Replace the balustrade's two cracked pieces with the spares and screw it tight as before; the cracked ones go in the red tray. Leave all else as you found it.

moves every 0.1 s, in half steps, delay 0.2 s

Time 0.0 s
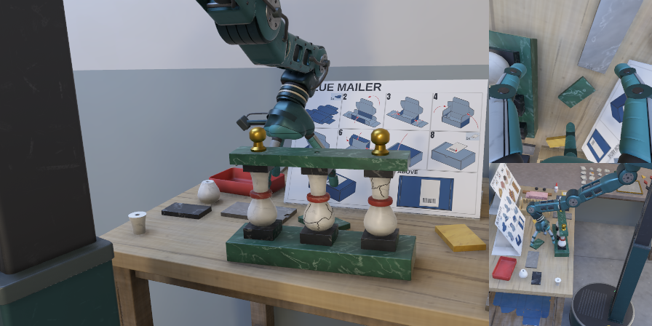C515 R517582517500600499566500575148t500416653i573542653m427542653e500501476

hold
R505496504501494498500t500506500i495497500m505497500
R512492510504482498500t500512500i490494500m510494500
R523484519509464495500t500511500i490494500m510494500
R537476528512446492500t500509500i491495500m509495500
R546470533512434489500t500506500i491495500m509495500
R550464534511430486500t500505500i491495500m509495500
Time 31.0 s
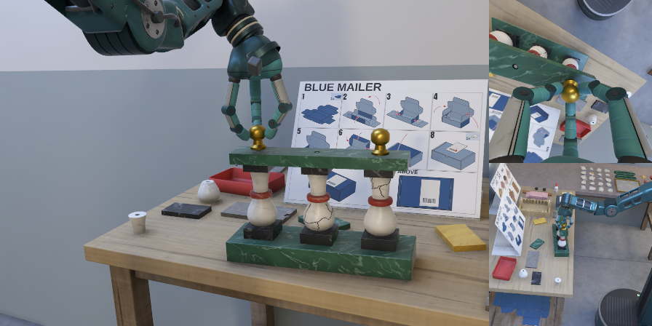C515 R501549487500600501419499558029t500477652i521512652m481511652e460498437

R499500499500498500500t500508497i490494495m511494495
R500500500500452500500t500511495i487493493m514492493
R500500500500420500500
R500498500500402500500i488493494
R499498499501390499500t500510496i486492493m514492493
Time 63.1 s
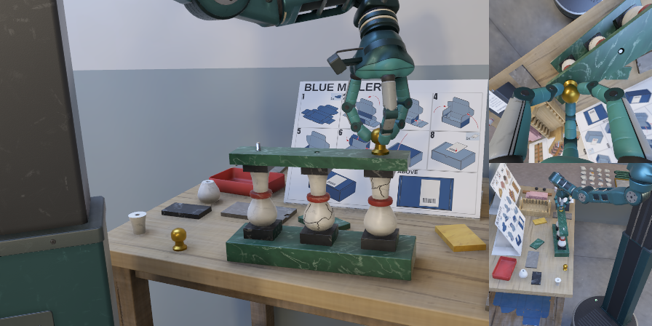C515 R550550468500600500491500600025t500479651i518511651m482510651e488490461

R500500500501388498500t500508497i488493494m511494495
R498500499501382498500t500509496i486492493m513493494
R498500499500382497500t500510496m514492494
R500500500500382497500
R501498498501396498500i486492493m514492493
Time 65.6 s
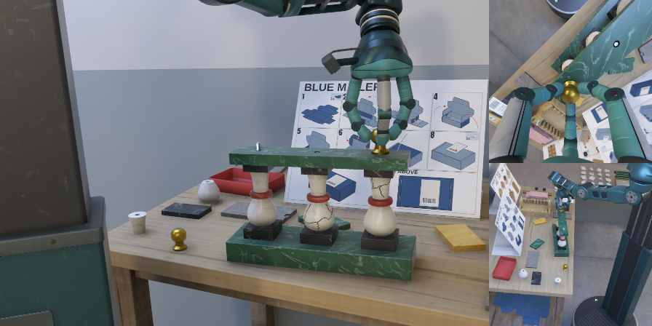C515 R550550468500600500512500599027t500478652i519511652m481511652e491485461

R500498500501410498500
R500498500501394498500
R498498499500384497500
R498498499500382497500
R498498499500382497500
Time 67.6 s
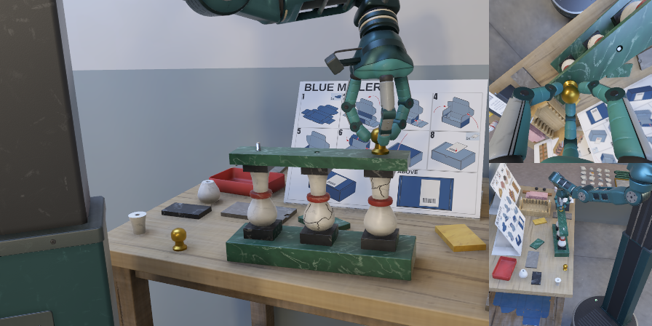C515 R550550468500600500508500600030t500477652i520512652m480512652e489489461

R500500500501446498500t500512495i484491492m516491492
R498498499501428498500t500509496i487492493m513493494
R498498499500414500500t500510496i485491492m514492493
R500498500500396500500
R500498500500384497500
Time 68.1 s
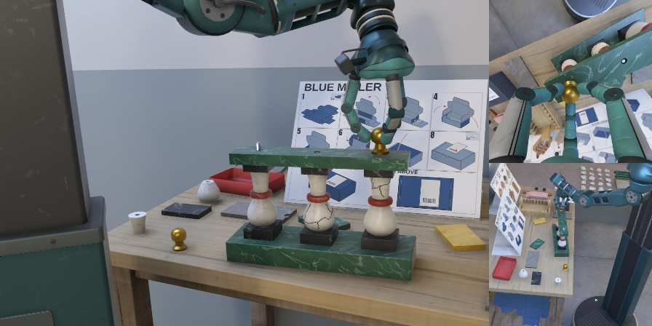C515 R550550468500600501480499598024t500480651i518510651m482510651e485496460

R498498499501382496500
R498498499501382498500
R500498500500382500500i486492493
R501498498501412498500t500505498i493496497m507496497
R501498498501462498500t500499500i500500501m500500501
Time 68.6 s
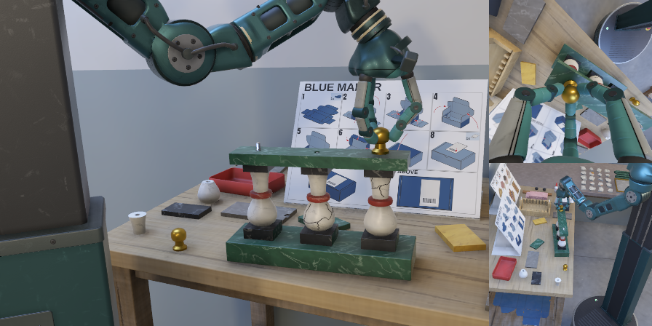C515 R550550468499600500402499521024t500480651i518510651m482510651e474512453

R498498499500522500500i501500500m499500500
R498500499502576501500t500498500i501501500m499501500
R500502500502608501500m500500499
R500502500499618502500
R500500500499618502500
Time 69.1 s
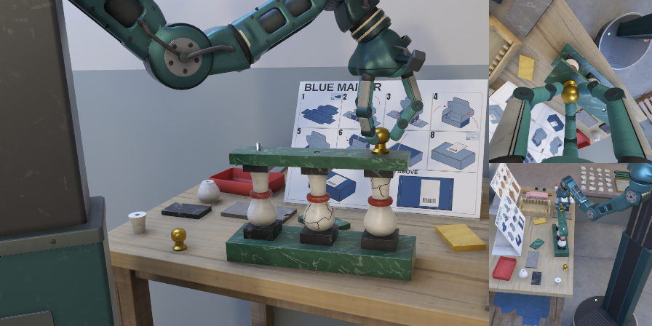C515 R550550468499600501404499529029t500477652i519511652m480512652e473513451

R499498502499618502500t500501500
R500498500497608500500
R500498500497590500500
R500500500499580502500
R498498499500560503500t500499500
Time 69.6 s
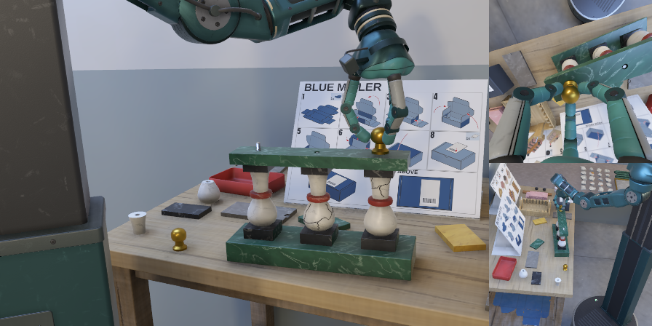C515 R550550468500600500478500598029t500478652i520511652m480512652e483499460

R498498499500530500500t500504499i493496498m506497498
R500500500500490500500t500509497i488493494m512493495
R500500500500452500500
R500500500500430500500t500506497i490494495m509495496
R500500500500416500500t500507497i489494495m509495495
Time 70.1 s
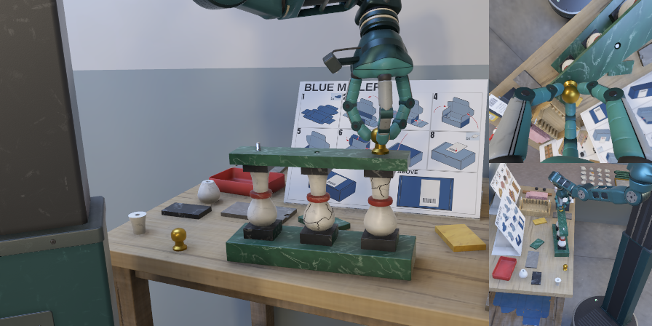C515 R550550468500600500503500600025t500479651i518511652m482510651e490487461

R500500500501400498500t500506498i490494496m509495496
R498500499501386498500t500507497i489493494m510494495
R498500499501382498500t500509496i487492493m512493494
R500500500500382497500t500510495i485492492m514492493
R500498500500382497500t500510496
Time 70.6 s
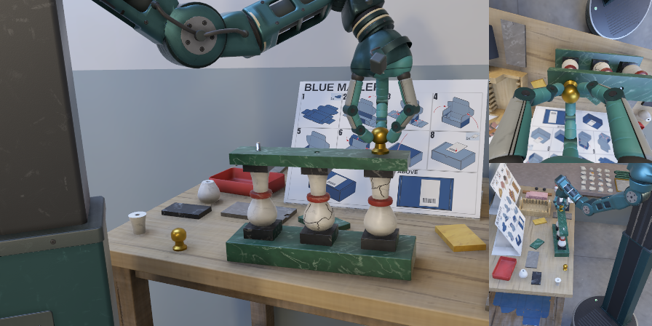C515 R550550468499600500423499564025t500479651i518510652m482510651e478507457

R500498500501404498500t500505498i492495497m508496497
R500498500501450498500t500501500i499500500m501500500
R498498499500510500500t500499500i501500500m499500500
R498500499500568503500t500499500i501501500m499501500
R500502500500604503500
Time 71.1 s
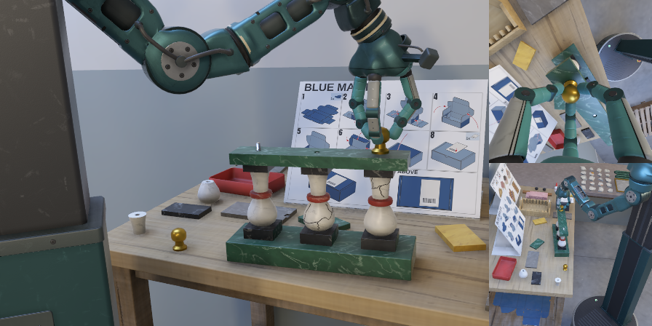C515 R550550468500600500400500493026t500479651i518511652m482511652e473515449

R500502500500616500500
R500500500497618500500m500500499
R500498500499618502500
R500498500499610502500t500500499
R500498500497594500500
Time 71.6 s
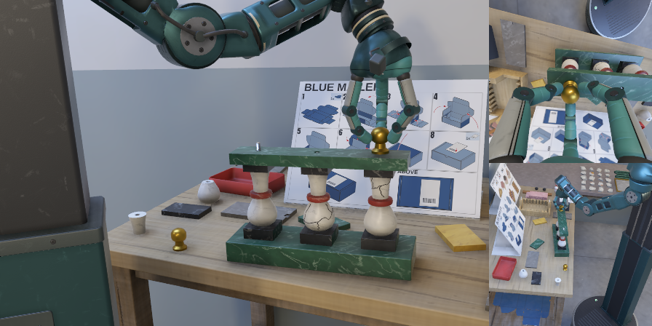C515 R550550468499600501440499580029t500477652i520511652m480512651e478507457

R500498500499584502500
R500500500500564500500
R498498499500532500500
hold
hold
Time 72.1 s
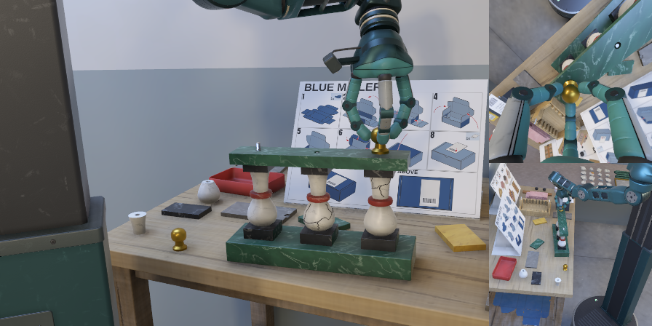C515 R550550468500600500511500599029t500477651i520512652m480512651e490487461

R498500499500500500500
hold
hold
R500500500t500501502i498499501m497501502
R500500500500496500500t500499501i497498499m501499500
R500500500500470500500t500504499i491495496m508496497
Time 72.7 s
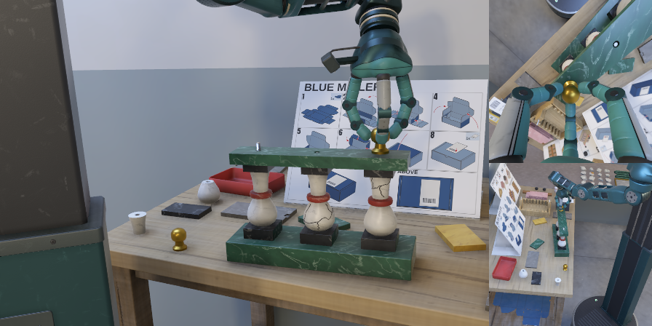C515 R550549468500600500512500599029t500477651i520512652m480512651e490486461

R500500500500440500500t500509496i486492492m514492493
R500500500500424500500t500509495i485491491m514492493
R500500500501408498500t500506497i488493494m510494495
R500498500501392498500t500505498i490494496m508496497
R500498500500382497500t500506498i489493495m509495496
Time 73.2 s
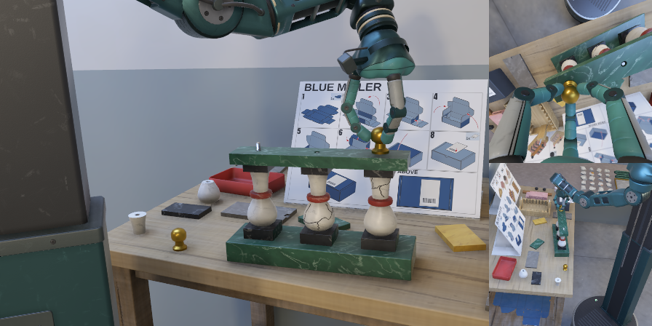C515 R550550468499600501467499594025t500479651i518510651m482510650e485497460

R500498500500382497500t500508497i487492494m511494495
R500498500501382498500i486492492m512493494
R500498500501388498500t500507497i489493494m509495495
R501498498500426497500t500502499i496497498m503498498
R501498498501478498500t500499500i501500500m499500500
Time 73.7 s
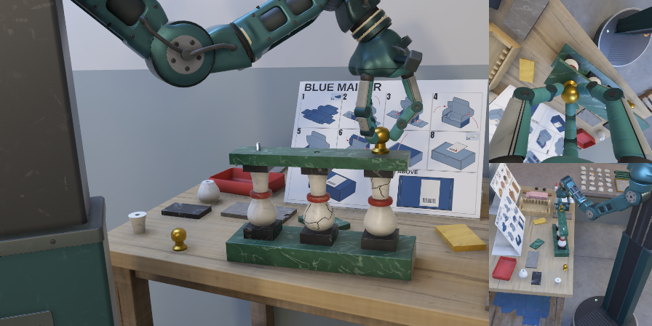C515 R550550468499600500401499514025t500479651i518510651m482510651e474513452

R500498500500540500500
R500500500499590502500
R499502502499612502500
R500502500500618500500
R500500500500618500500
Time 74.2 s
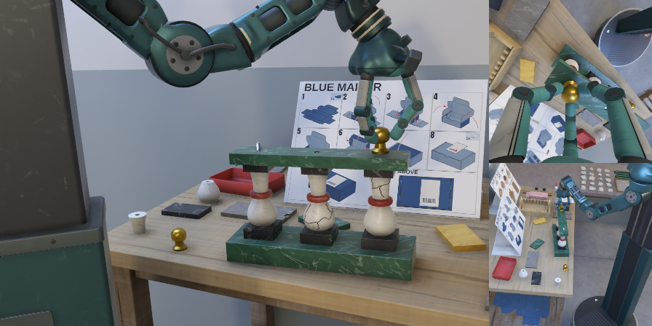C515 R550549468499600500407499536028t500478651i519511652m480511651e474513452

R498500499499618502500
R498500499498604503500
R498498499498588503500
R500498500499578502500t500499501i501500500m497502501
R498498499500550500500i497499499m501500500
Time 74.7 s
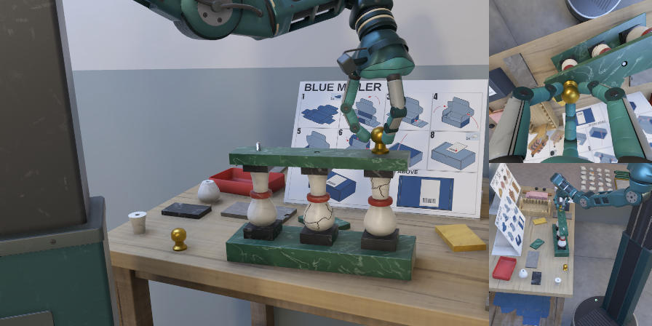C515 R550550468500600501483499598028t500478651i519511652m480511651e484497460

R498498499500516500500t500505498i491495496m507496497
R498500499500474500500t500510496i486492493m513493494
R500498500500442500500t500510496i486492493m513492494
R500498500500426500500t500505498i490494496m508496497
R500498500500408500500
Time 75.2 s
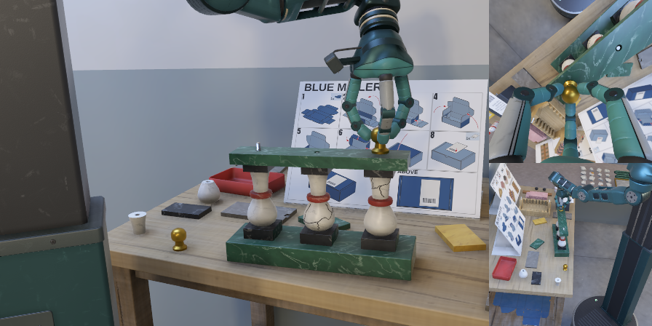C515 R550550468500600500498500600025t500479651i518510651m482511650e489489461

R500498500501392498500t500505498i489494495m508495497
R498500499500384497500t500507497i488493493m510494495
R498500499500382497500t500508496i486492492m512493494
R500498500501382498500t500509496i486492492
R500498500501386498500t500508497i488493494m511494495
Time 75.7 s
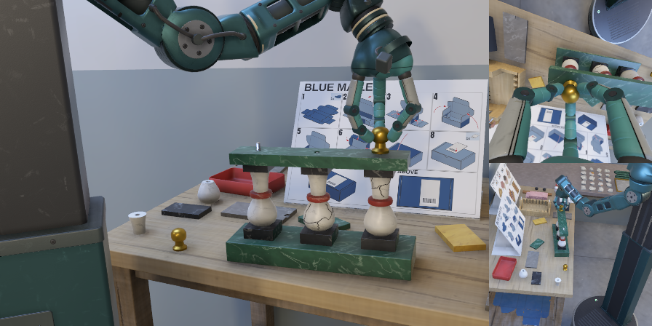C515 R550549468499600500425499566025t500479651i518510651m482510651e477508456

R501498498500422497500t500503499i495497498m504498498
R501498498501472498500t500499500i501500500m499500500
R500498500502534501500
R500500500500586503500
R500502500499612502500
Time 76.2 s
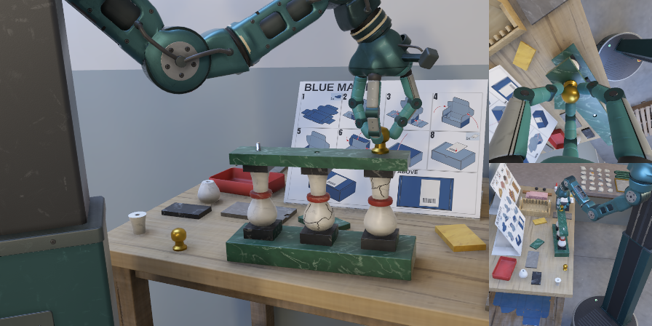C515 R550549468500600500400500497027t500478651i519511652m481511651e473514449

R498502499497618500500
R498500499499620502500
R500500500499618502500
R500500500496606502500
R498498499497590500500i498499499
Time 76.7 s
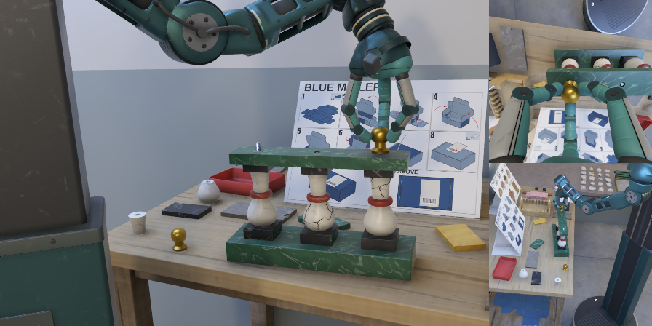C515 R550550468500600502447499585028t500478651i519511652m480511651e479506457

R500498500500578500500t500497501i501500500m498501501
R498498499499552502500t500502500i496497499m504498499
Rt500507498i490494496m510494496
R500500497500478500500t500512496i485491493m515492493
R501500498501444498500t500506497i490494495m510494495
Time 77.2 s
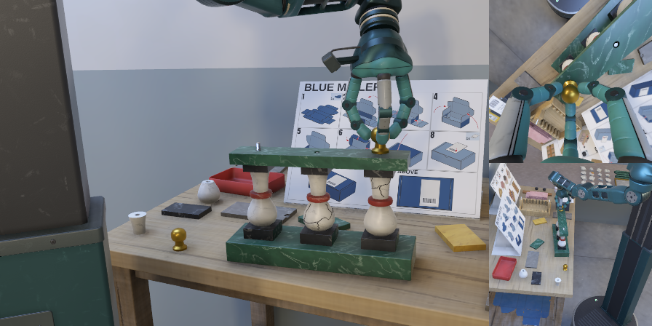C515 R550549468500600500512500599027t500477651i519511651m481511651e490486461

R500498500501426498500m509495496
R500500500500410500500t500506497i489494494m510494495
R500500500500394500500t500505498i491495496m509495496
R500498500501384498500t500506498i489494495m510494495
R500498500500382497500t500508497i487493494m512493494
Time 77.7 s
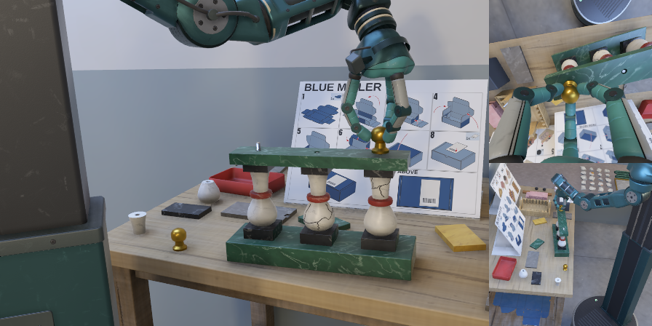C515 R550549468499600500452499588025t500479651i518510651m482510651e483500459

R500498500500382497500i486492493m513493494
R500498500501384498500i488493494m512493495
R501498498501418498500t500504499i494497498m505497498
Rt500499500i501500500m499500500
R500500500500528500500
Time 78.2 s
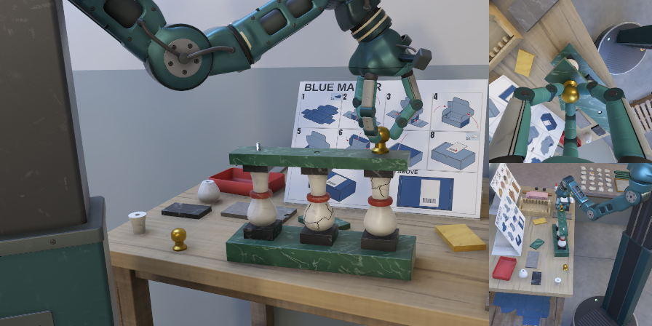C515 R550549468499600500400499500025t500479651i518510651m482510651e473514451

R500500500502582501500
R500500500502610501500
R500502500499618502500
R500502500498618503500
R500500500497618500500
